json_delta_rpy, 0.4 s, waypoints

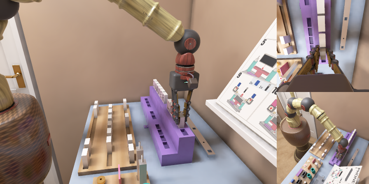R 719 -221 964, 0 0 -100, 98 -18 0, 23. Base. Camera 395 -714 1303, 28 88 -38, 95 -31 -2

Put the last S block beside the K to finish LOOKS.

{"arm": {"position": {"x": 0.0, "y": 0.1, "z": 6.1}, "grip": 0.19}}
